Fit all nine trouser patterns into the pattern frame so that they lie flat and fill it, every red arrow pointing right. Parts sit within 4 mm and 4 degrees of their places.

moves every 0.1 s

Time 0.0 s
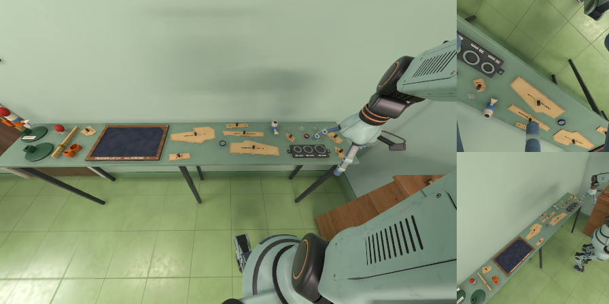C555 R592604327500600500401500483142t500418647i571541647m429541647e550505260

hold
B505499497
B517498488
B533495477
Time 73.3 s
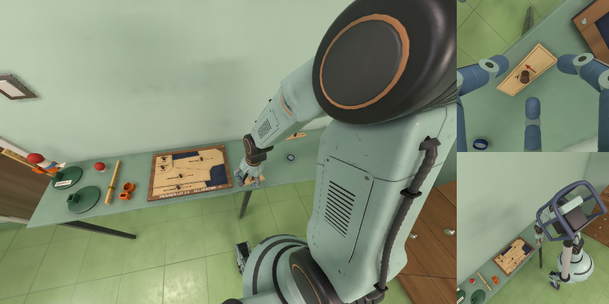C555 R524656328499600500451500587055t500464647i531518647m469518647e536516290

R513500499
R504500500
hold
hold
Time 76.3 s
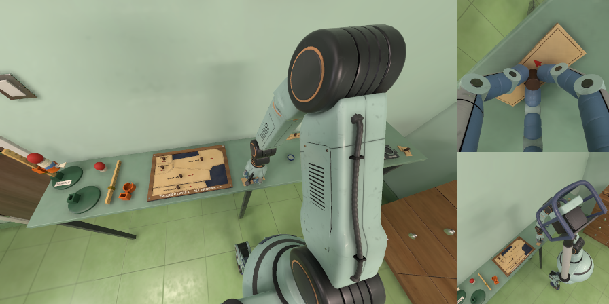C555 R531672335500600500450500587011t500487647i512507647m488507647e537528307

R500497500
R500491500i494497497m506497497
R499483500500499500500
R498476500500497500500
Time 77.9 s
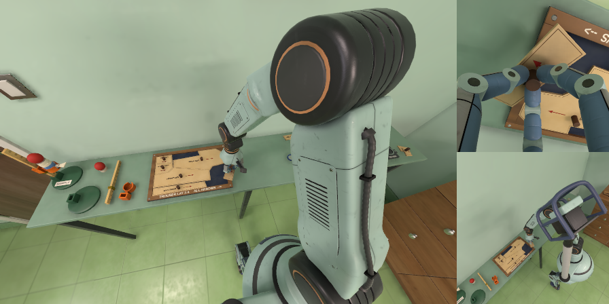C555 R503655341500600500400500501011t500487646i511507647m488507646e527522297

R477510505500475500500
R481516503500480500500
R488520502500487500500
R493520502500493501500
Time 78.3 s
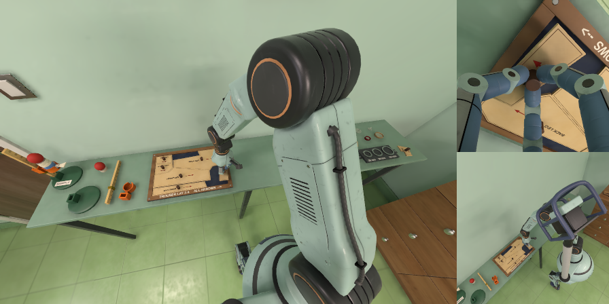C555 R494662343501600500406501465011t500487646i511507647m488507646e521528301

R497516501
R500510500
hold
hold
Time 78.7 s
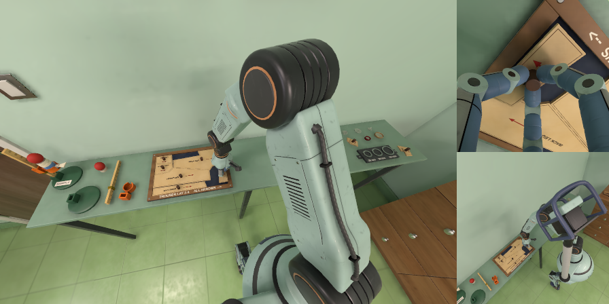C555 R493667344500600500407500463011t500487646i511507647m488507646e519531304

R500500500
hold
hold
R499502498500499500500
R499504497499498501500
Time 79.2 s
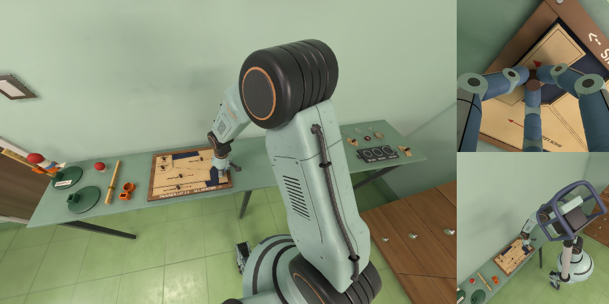C555 R493667343500600500407500463011t500487646i511507647m488507646e519531304

R500506498
R500506499
R500506499
R500506500
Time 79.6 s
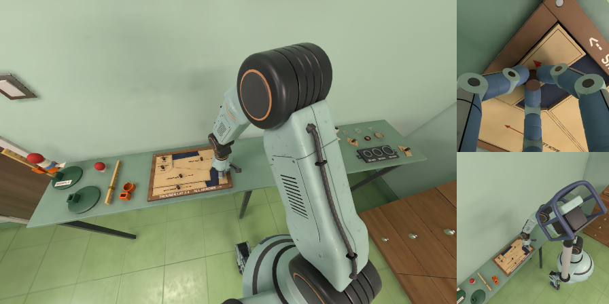C555 R493670343499600499408499462011t500487646i511507647m488507646e518533305

R500505500
R500504500
hold
R500501500
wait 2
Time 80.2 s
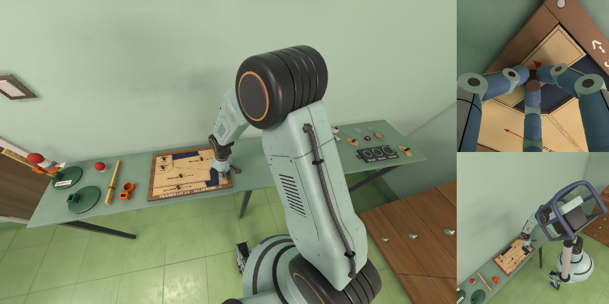C555 R493671343499600499408499462011t500487646i511507647m488507646e518534306

hold
R501501500t500503499i496497498m504498499
Rt500501500i499499500m501499500
Rt500499500i501501500m499500500
Rt500496500i503502500m498501500
Rt500495500i504503500m496502500
Rt500494500i506503500m494504499
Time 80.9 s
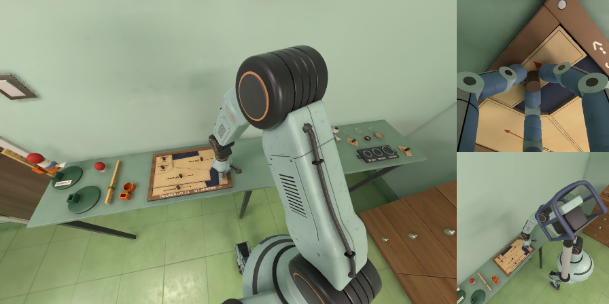C555 R493671343499600499408499462018t500484646i515509647m485508647e518534306

Rt500495501
Rt500494501m498502500
R500499500
R501495500t500493502
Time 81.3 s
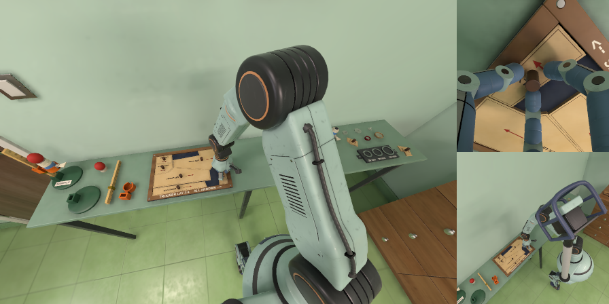C555 R493671343499600499408499462026t500479646i518510647m481511646e518534306

R501490500501500499500t500488502i505503500m495502500
R503481501501501499500t500485500i512507500m488507500
R507474503501504499500t500490500
R517472510500509500500t500495499
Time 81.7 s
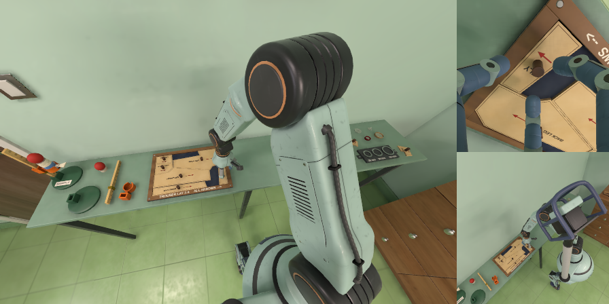C555 R495662344500600501406500466051t500465647i529516647m471517647e521529302

R529476517500514500500
R541485525500520500500
R549493529500525500500
R553497531500527500500
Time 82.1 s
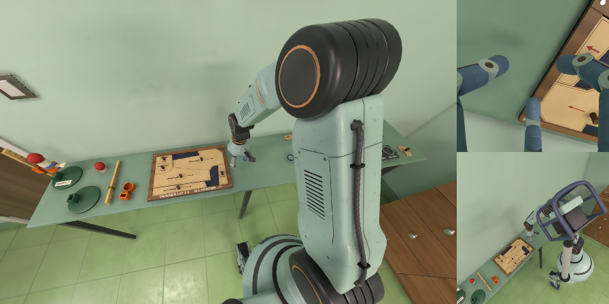C555 R514656354499600500400499497055t500465646i530517647m469518647e531525302

R555499532500527499500
R555500533500527499500
R554501532500527500500
R555501532500527500500
